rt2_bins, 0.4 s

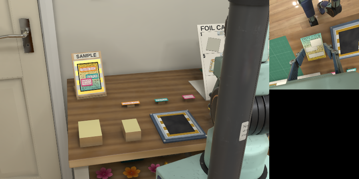R 289 -206 856, -1 0 -100, 23 97 0, 77. Camera -383 443 1355, 82 -38 -43, -43 -90 0

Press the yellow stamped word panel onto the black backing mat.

0 145 169 139 128 128 128 119
